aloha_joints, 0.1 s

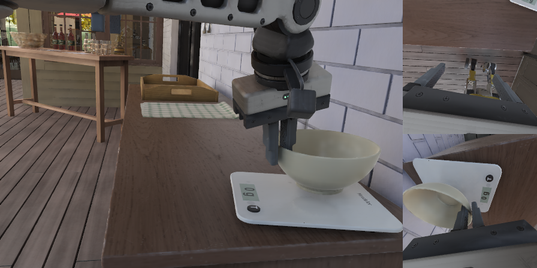R joints 92 1 -94 35 -73 70 -73, 636 6 89, 17 36 -92, -95 -20 -26, 10. L joints -20 137 43 115 -45 83 -132, 344 210 253, 0 0 -100, 0 -100 0, 110. Torso joints 379. Camera 513 -442 232, 2 96 -26, 100 -1 6
[-0.342, 2.397, 0.743, 2.001, -0.778, 1.449, -2.309, 1.00, 1.605, 0.024, -1.636, 0.606, -1.277, 1.214, -1.282, 0.09, 0.379]

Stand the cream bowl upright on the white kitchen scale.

[-0.341, 2.396, 0.743, 2.003, -0.778, 1.449, -2.307, 1.00, 1.586, 0.001, -1.628, 0.545, -1.264, 1.230, -1.320, 0.00, 0.379]
